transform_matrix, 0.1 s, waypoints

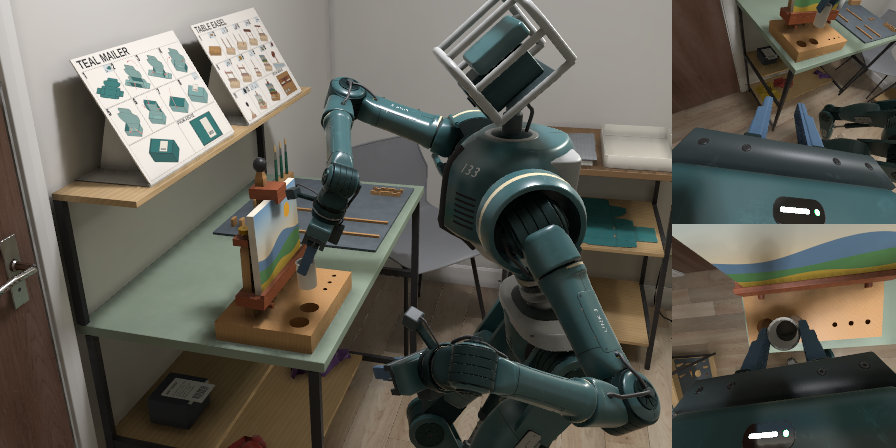R 439 -48 163, 37 -11 -92, -24 -97 2, 40. L 312 357 167, 44 -76 -48, -87 -50 -1, 32. Base. Camera 441 1317 835, -5 -92 -39, -100 6 -3
right matrix: 0.896 -0.243 0.371 0.439 -0.215 -0.970 -0.114 -0.048 0.387 0.023 -0.922 0.163; gripper: 0.040
left matrix: 0.237 -0.867 0.439 0.312 -0.423 -0.499 -0.756 0.357 0.875 -0.006 -0.485 0.167; gripper: 0.032
base: 0.000 0.000 0.000

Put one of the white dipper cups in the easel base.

right matrix: 0.873 -0.301 0.384 0.460 -0.274 -0.954 -0.125 -0.010 0.404 0.003 -0.915 0.125; gripper: 0.031
left matrix: 0.239 -0.868 0.435 0.312 -0.422 -0.496 -0.759 0.357 0.874 -0.003 -0.485 0.167
